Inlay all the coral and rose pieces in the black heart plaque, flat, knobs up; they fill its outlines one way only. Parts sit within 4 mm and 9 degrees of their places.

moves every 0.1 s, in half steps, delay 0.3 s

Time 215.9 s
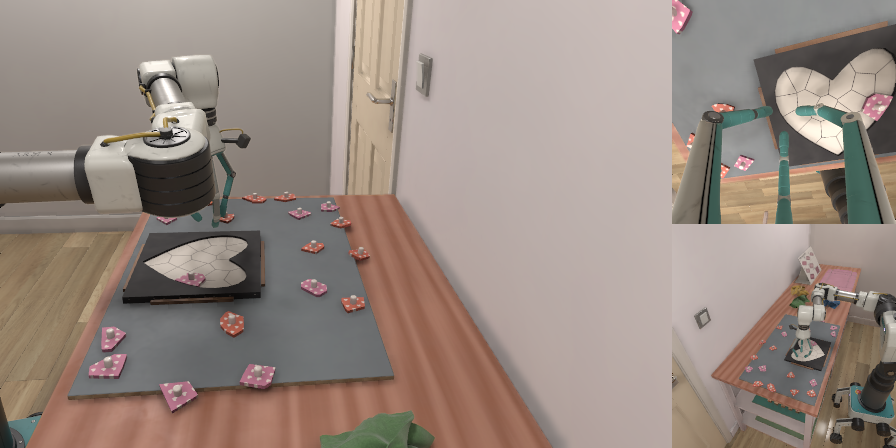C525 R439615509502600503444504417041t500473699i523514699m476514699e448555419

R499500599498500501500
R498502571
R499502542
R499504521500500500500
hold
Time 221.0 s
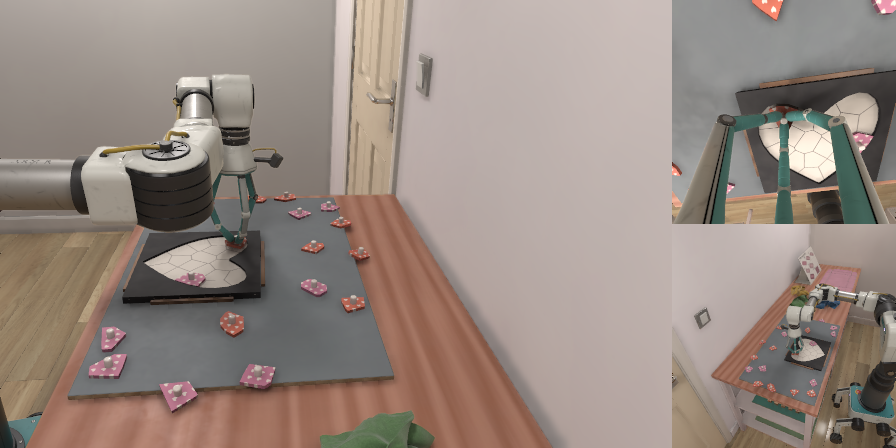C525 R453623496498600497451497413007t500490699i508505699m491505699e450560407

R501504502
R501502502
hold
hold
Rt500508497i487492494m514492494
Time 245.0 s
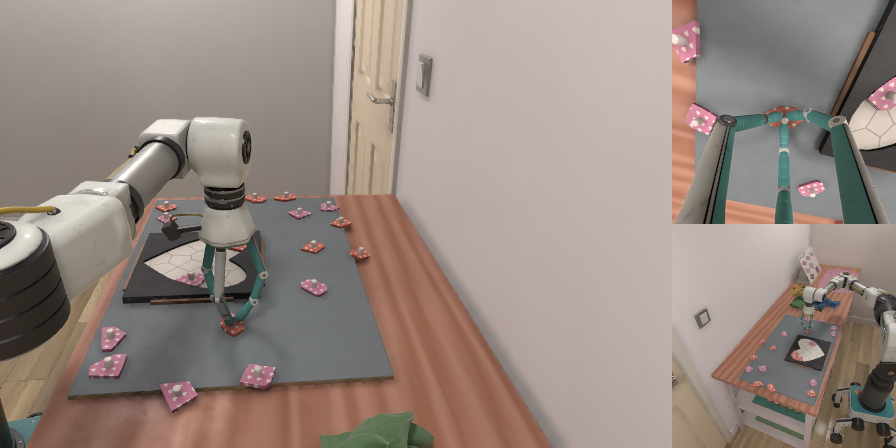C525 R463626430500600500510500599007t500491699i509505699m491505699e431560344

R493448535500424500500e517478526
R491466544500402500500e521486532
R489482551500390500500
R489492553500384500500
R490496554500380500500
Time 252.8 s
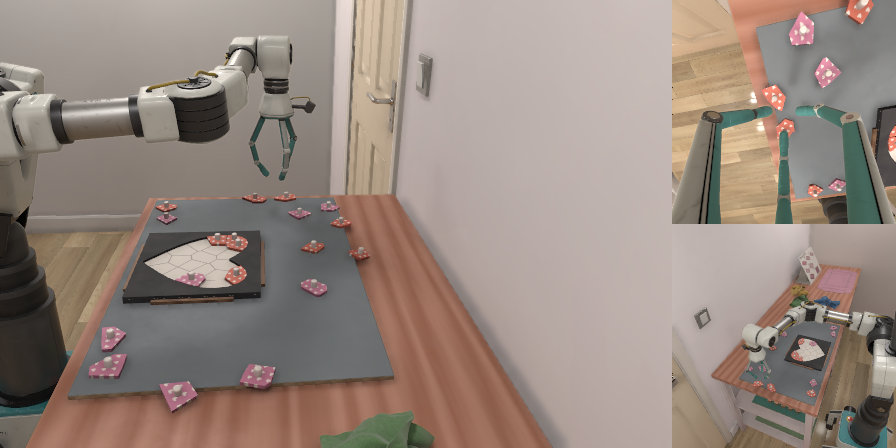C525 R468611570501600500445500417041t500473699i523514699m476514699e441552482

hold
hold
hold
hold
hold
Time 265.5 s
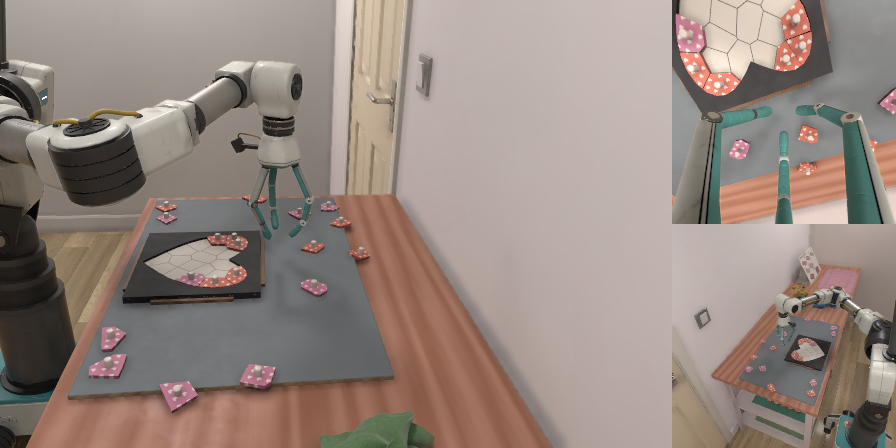C525 R479615495499600501561500579042t500473699i524514699m476514699e429554423

R589496617499460498500e547496647
R586498614499460498500e538496651
R580498607499462498500
R565500588499468496500
R547502566499476496500
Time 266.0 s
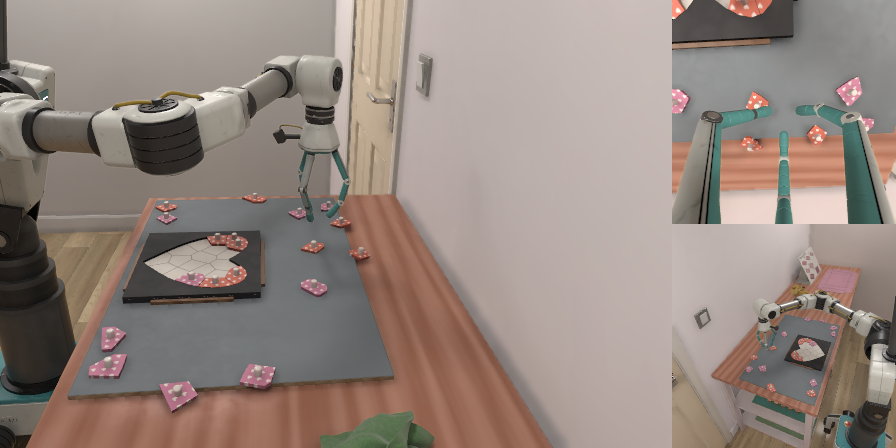C525 R497615519499600500537500593042t500473699i524514699m476514699e440553451

R527504540
hold
R504502507
hold
hold
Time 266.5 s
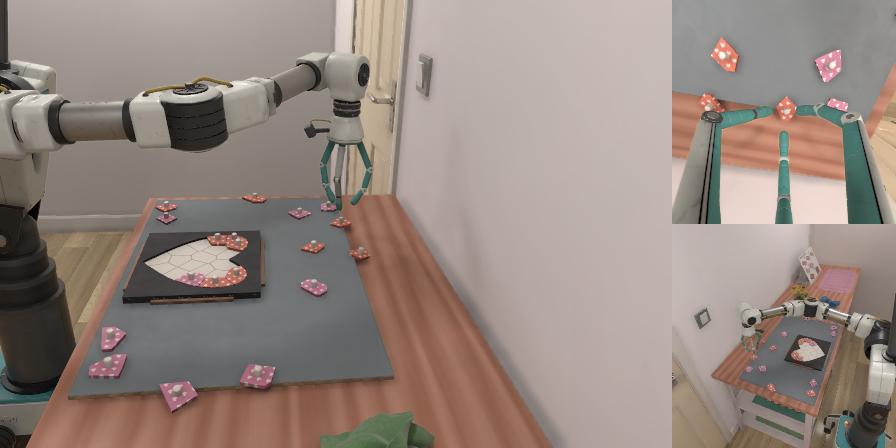C525 R509615534499600500519500598042t500473699i524514699m476514699e442553470

R496498501500498500500
hold
hold
hold
hold
hold
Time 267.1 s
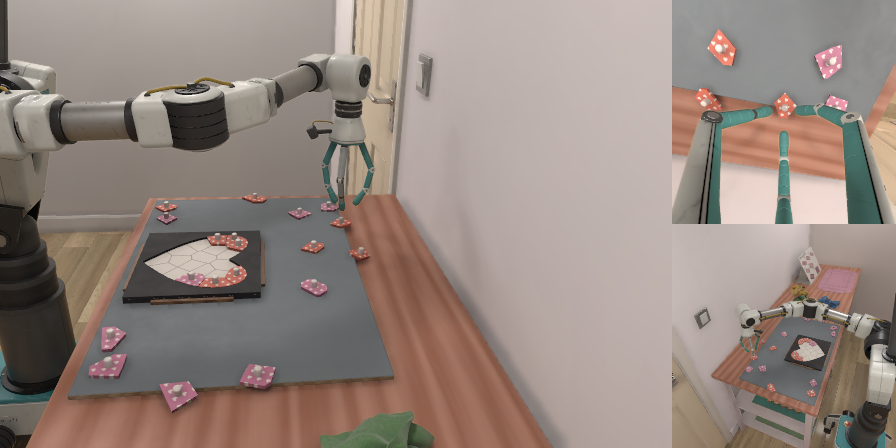C525 R509616534500600500518500598042t500473699i524514699m476514699e442553470

hold
R496498501
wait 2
R494508502t500501500i498499500m502499500
R492518502t500507500i493496500m507496500
R492532500t500501500i498499500m501499500
R492540500t500505499i493496498m507496498
R492542500t500502500i497499500m503499500
R494538502t500503501i497498501
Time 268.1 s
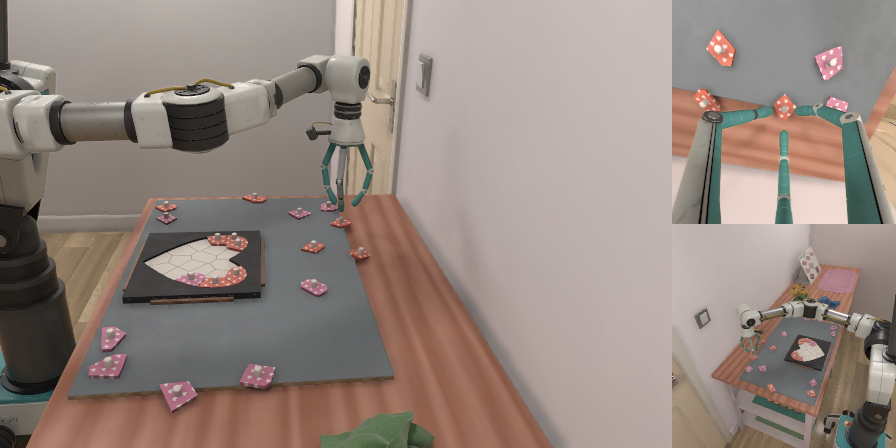C525 R509618534500600500518500598033t500477699i520511699m480511699e442555470

R497528503t500502501i498499501m502499501
R498516501t500504501i497498501m503498501
R496508501t500505500i496498500m503498500
Rt500505500i496497500m504497500
Rt500506500i495497500m504497500
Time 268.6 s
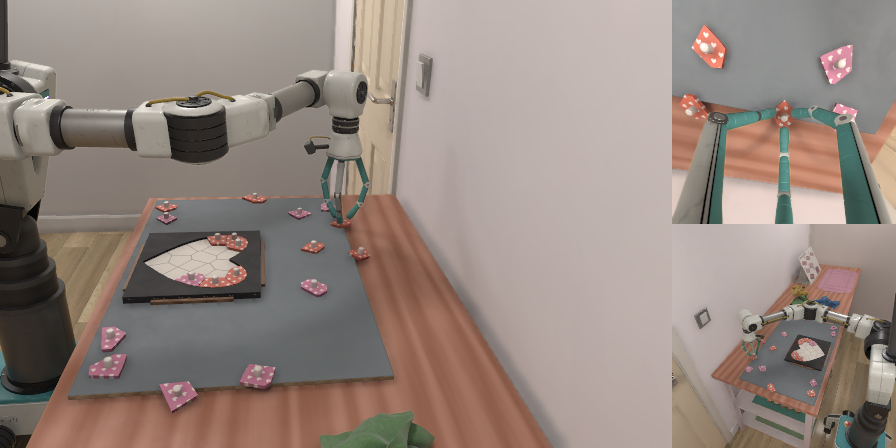C525 R508625534500600500518500598024t500481699i515509699m484509699e443559469

Rt500505500i495497500m504498500
Rt500505500m504498500
Rt500503499i495497498m505497498
Rt500507497i490495496m510494496
R499490502t500510496i486492494m514492494
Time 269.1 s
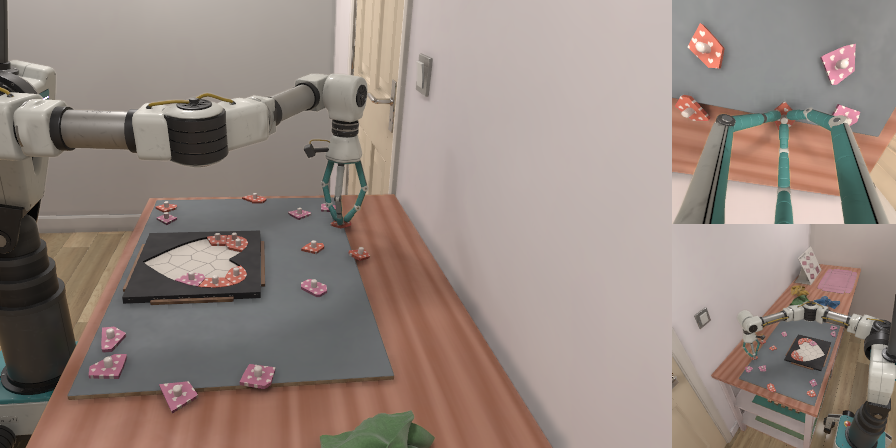C525 R508626534500600500518500598010t500489700i510505700m489506700e443559468

R496478501500502500500
R491458496500510500500e496476493
R481442484500520500500i487493494
R463438462500546500500
R442448439500572500500
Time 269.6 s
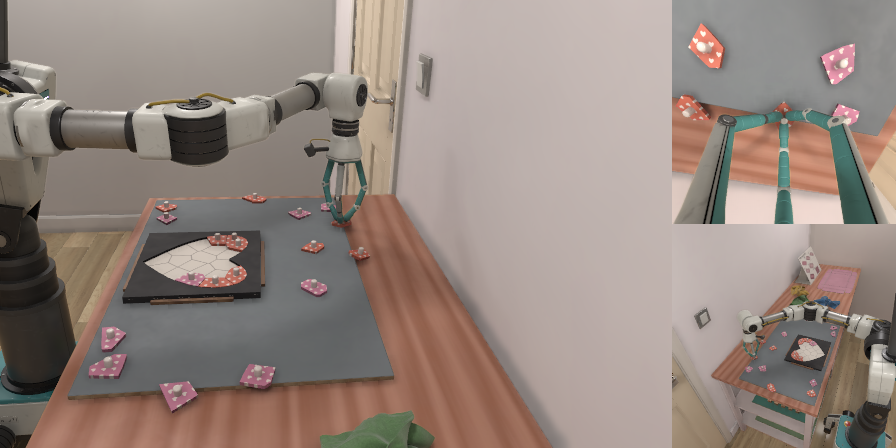C525 R508625534500600500519500598007t500491699i508504699m491505699e442558468

R425468421500596500500
R414482411500608500500e472498371
R409490408500614500500e466500372
R407494407501616502500e458500374
R406496405501618502500e454502382
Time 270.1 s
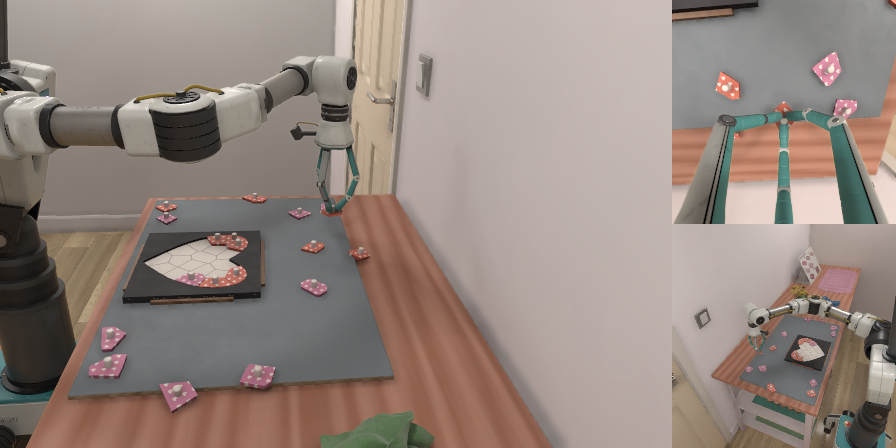C525 R499616524500600500556500583007t500491699i508504699m491505699e440554450

R408498404501618502500e446502384
R409498406501618502500e442502389
R407498407501618502500e437502395
R409498406501618502500e429500395
R409498406501618502500
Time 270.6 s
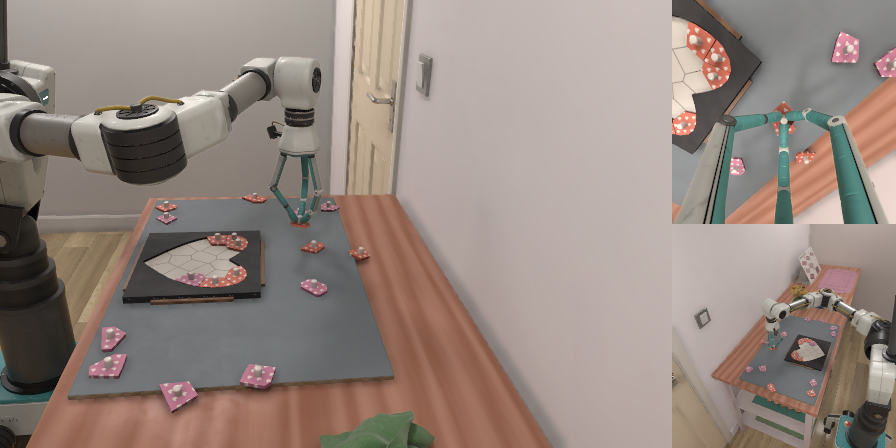C525 R481615504501600500598499517007t500491699i508504699m491505699e430554425

R407498407501618502500
R409498406499618502500
R409500408499616502500
R414504411499610502500
R427514426501594502500
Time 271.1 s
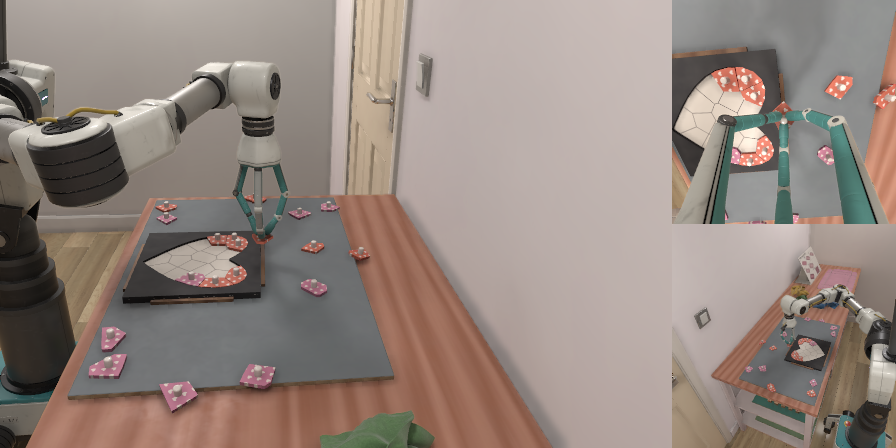C525 R464615485501600501581500441007t500491699i508504699m491505699e415554404

R444522445501572502500
R464528466501546502500
R479528485
R490522494498510501500
R496514499
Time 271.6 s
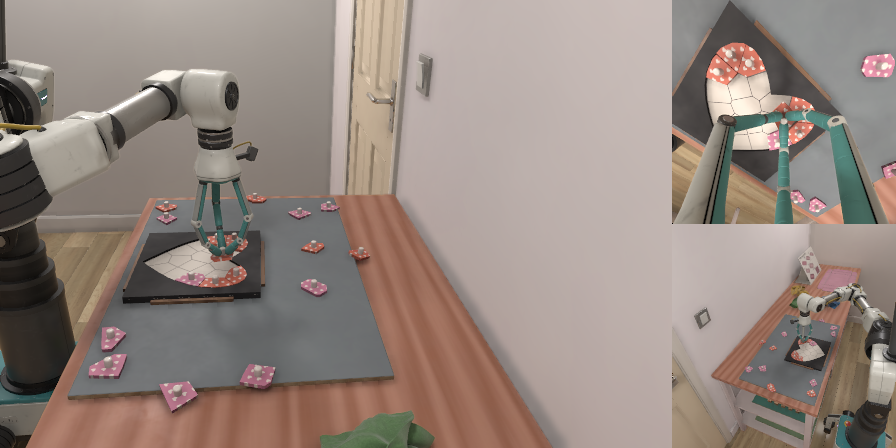C525 R450618470500600501528501404007t500491699i508504699m491505699e400556392

hold
hold
hold
hold
R501500504498506501500
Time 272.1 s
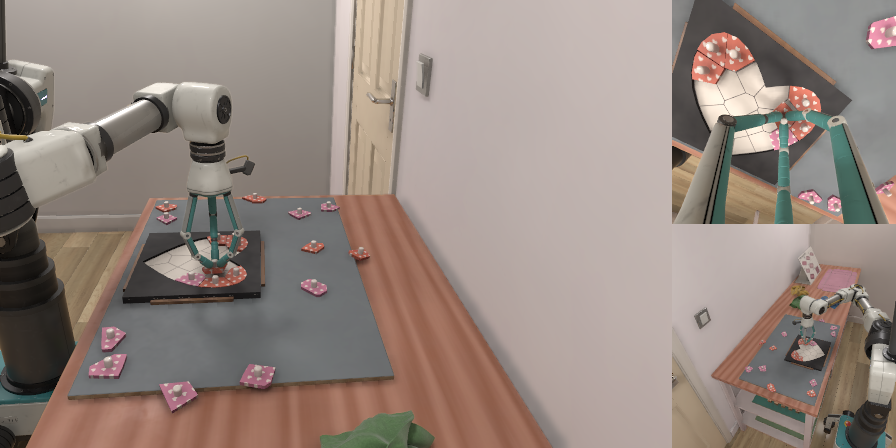C525 R448622468500600500521500402007t500491699i508504699m491505699e399557391

R502504506498512501500e505498503
R502508506
R501508504
R501508498
R500504492500502500500
R500504492
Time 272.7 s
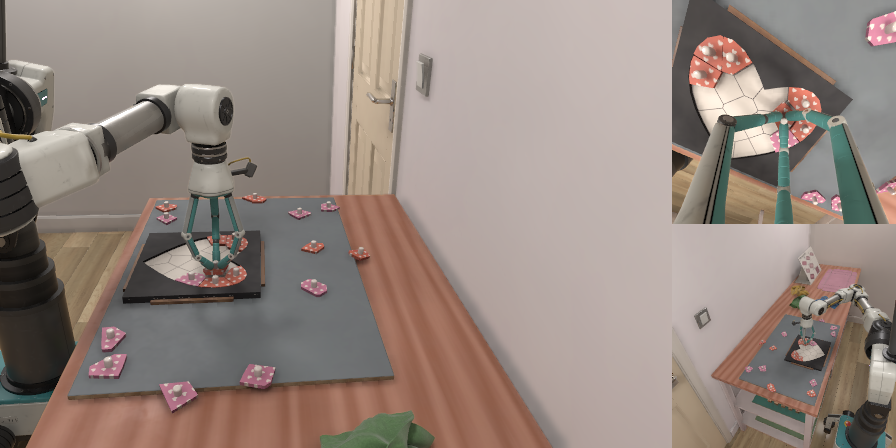C525 R448623468500600499516499401007t500491699i508504699m491505699e400557392

R500502494
hold
hold
R498498501
Ri488494495m514493494
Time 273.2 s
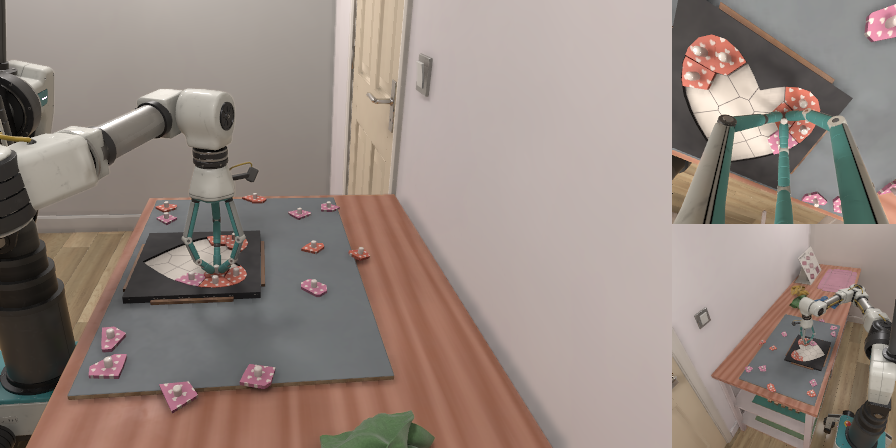C525 R449624467499600499515500401007t500491699i508504699m491505699e399557391

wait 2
Rt500504498i494497497m507496497
R498500501t500499500i499500500m500500501
R498498501i501500500m499500500
R499496502t500499500i501501500m498501500
R499490502t500498500i502501500m498501500
R497480503t500501500i499500500m500500499
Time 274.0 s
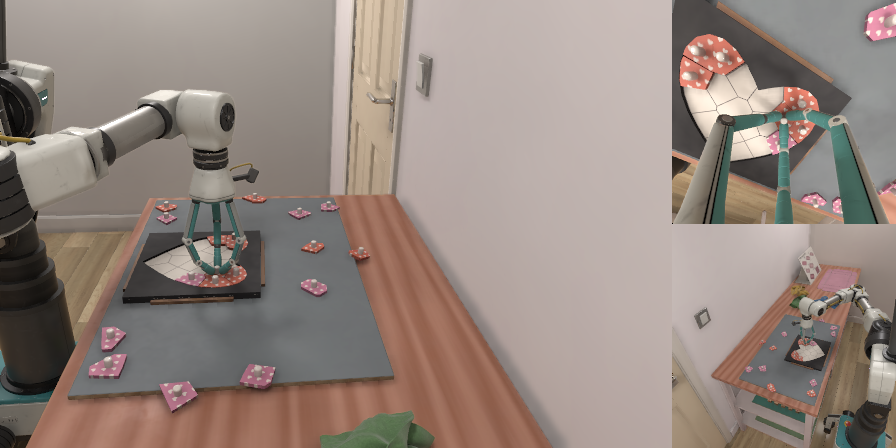C525 R449624467499600499515499401009t500489699i509505699m490506699e399557391

R498464507t500495500i505503500m496503500
R498450517500496500500t500489500i510506500m491506500
R500448548500492500500t500485500i513508500m488507500
R501456582500486500500m492505500e560478546
R502472615500482500500e582478567
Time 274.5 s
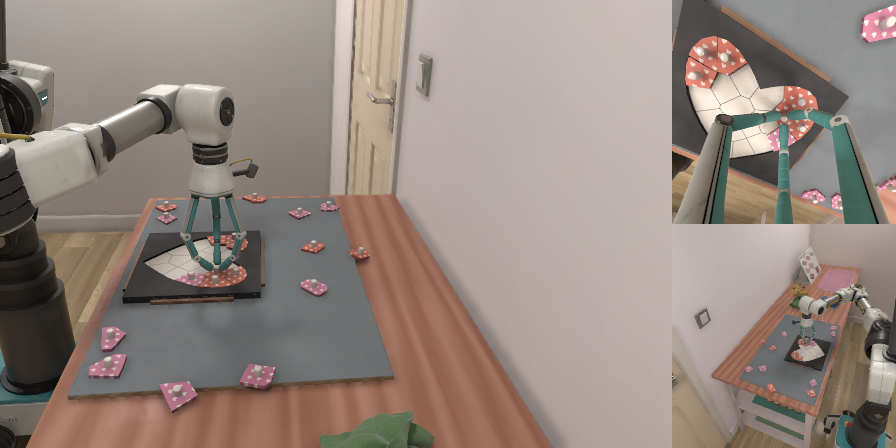C525 R449620467500600499515500401022t500483699i515508699m485509699e400556391

R503484638500478500500
R502492648500476500500
R504496654500474500500
R502496657502474499500
R502498657502474499500e584494621
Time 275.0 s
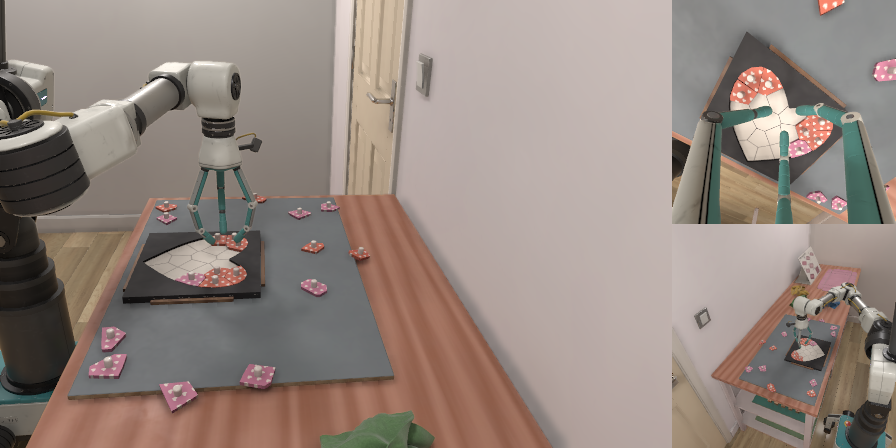C525 R450615489499600499527499404042t500473699i524514699m477514699e416552405

R502498657502474499500e575492625
R502498655502474499500e565490630
R502496655501474498500
R502498655501474498500
R504500654502476499500
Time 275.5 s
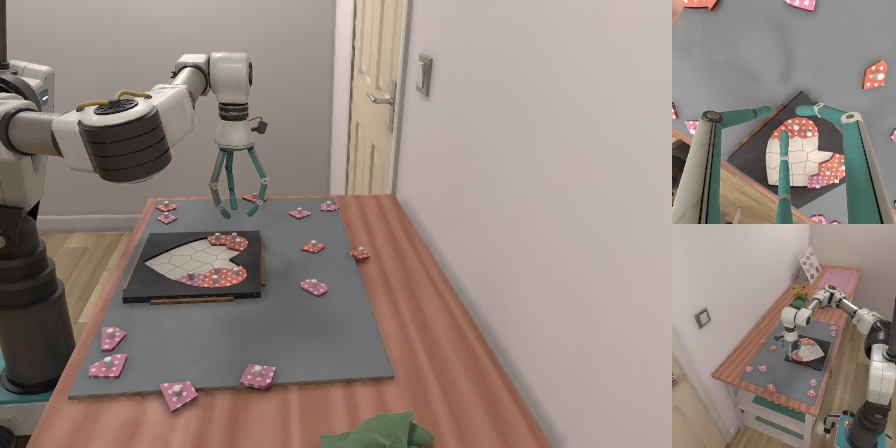C525 R451615519499600499544500410042t500473699i524514699m477514699e433550431

R504500654502476499500
R503498650502476499500
R503498642501476498500
R502500615501480498500
R500502585501486498500
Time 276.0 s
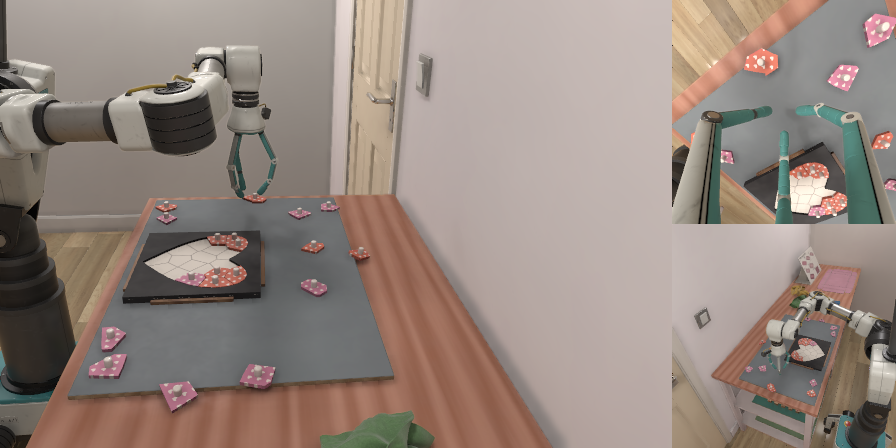C525 R452615550499600500559500419042t500473699i524514699m477514699e441550460

R499504550
R498504525502496499500
R499502511
hold
hold
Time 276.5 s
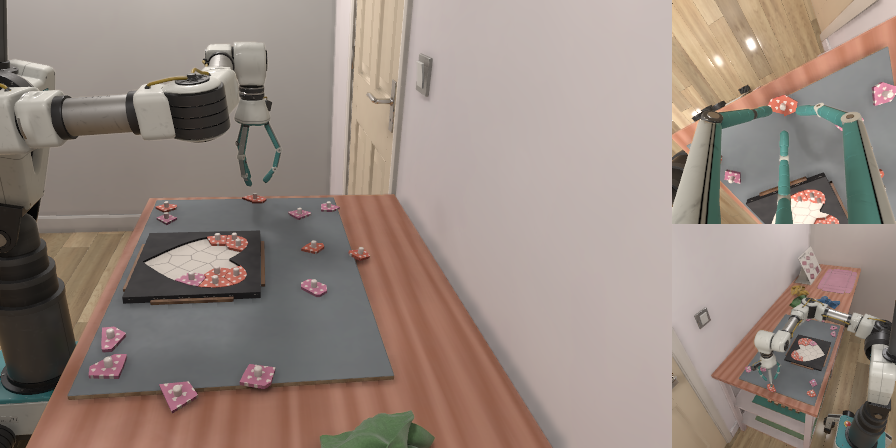C525 R452615566500600500566500425042t500473699i524514699m477514699e442550475

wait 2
R497508503t500505500i496497500m504497500e500500500
R497520503t500510500i491495500m508495500
R497534505t500503499i495497499m504497499
R497542505t500500501i499500500m500500501
R497542505t500503501i498499501m502499501
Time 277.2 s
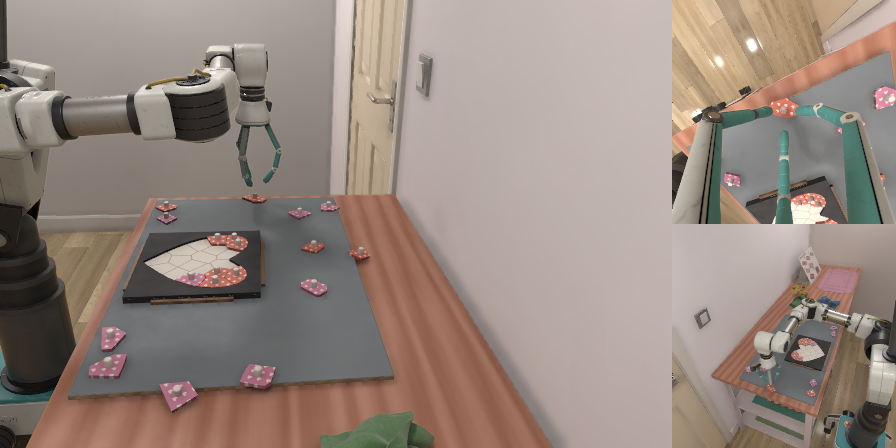C525 R452617567500600500567500425032t500478699i520511699m481511699e442551476

R499538502t500505499i495497499m505497499
R499528502t500502500i499499500m502499500
R499518502t500504500i496498500m504498500
Rt500503501
Rt500505500i496498500m504498500
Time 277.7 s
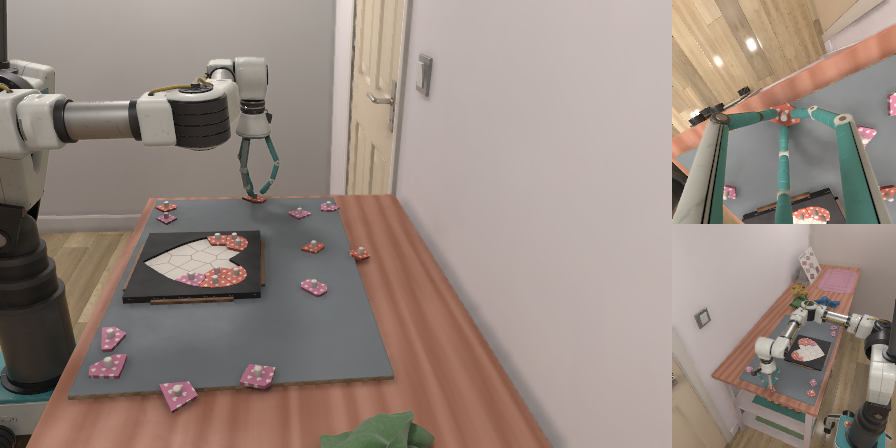C525 R452625567500600500567500425021t500483699i514508699m486508699e442555476

Rt500505500i496498500m504497500
Rt500505500i496498500m504497500
Rt500501500i500499500m501500500
Rt500504498i495497498m505497498
Rt500508496i490494495m511494495
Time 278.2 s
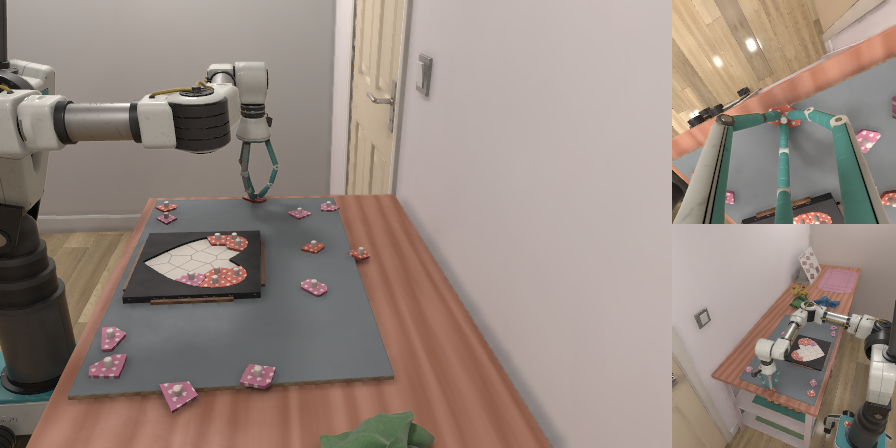C525 R452626567500600500567500425010t500489700i510506700m490506700e442556476

R498490501t500510496i488493495m512492495
R498480499t500508497
R496458493499492498500
R497442480499480498500i489494496
R496440455500454500500
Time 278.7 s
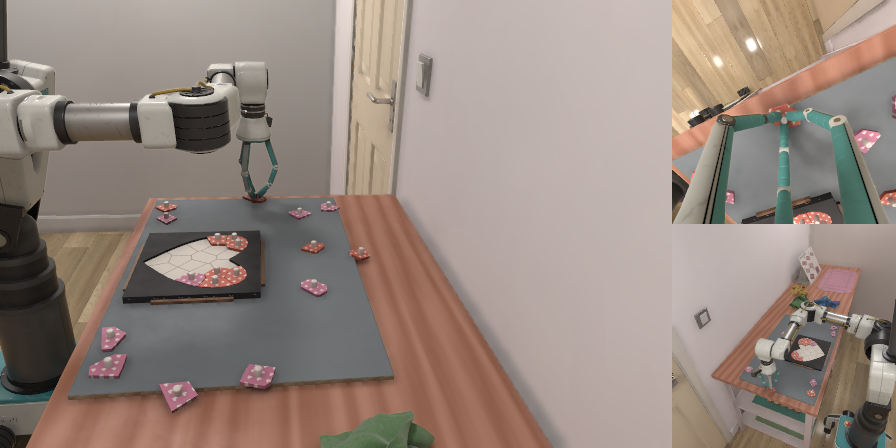C525 R452625567500600500567500425007t500491698i509505699m491505699e442555476

R495450427498428501500
R493468403498406501500e494490408
R492482390498394501500
R492490384498388501500t500509497i488493495m513492494
R492496384498386501500
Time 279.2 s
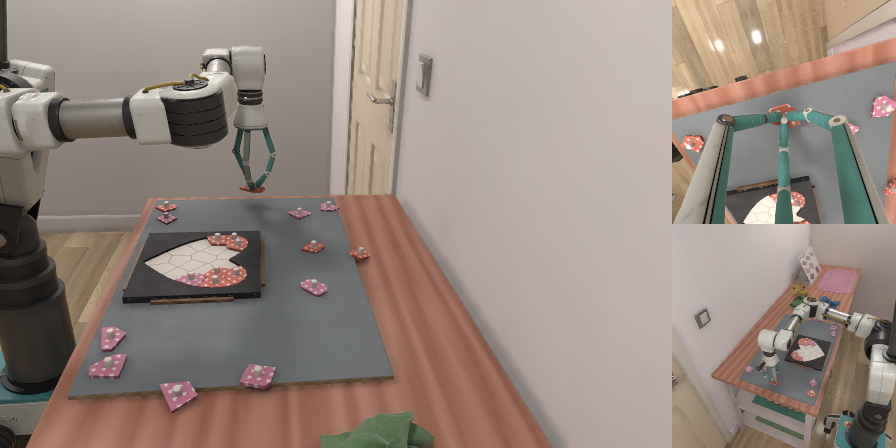C525 R452616557500600500587500452007t500490698i509505699m491505699e442551466

R492498384498386501500
R492498384498386501500
R493498382498386501500
R493498382498384501500e458512389
R492498382498384501500e452514391
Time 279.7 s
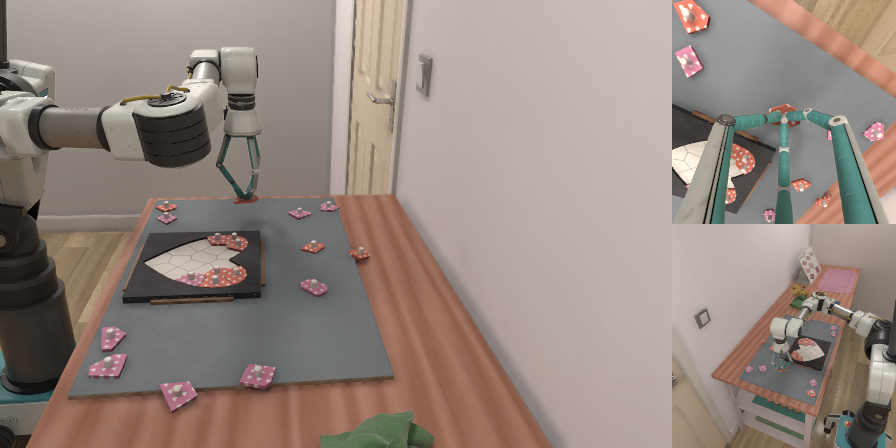C525 R451615534501600500596499526007t500491698i509505699m492505699e438554444

R492498384498384501500e448514396
R492496384498384501500e440512398
R492498384498384501500
R492498384498384501500
R492498384498384501500
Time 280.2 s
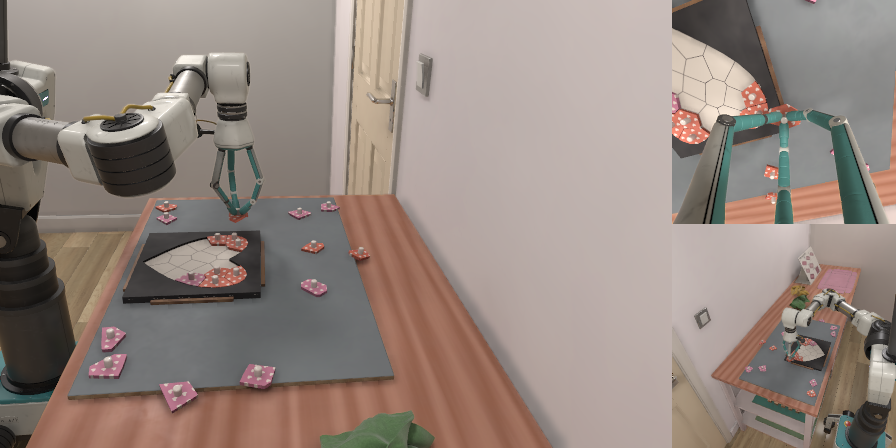C525 R450615510501600500549499587007t500491698i509505699m492505699e429556422

R493502386498386501500
R492504390498392501500
R492514409498408501500
R494522429498430501500
R495526458498456501500
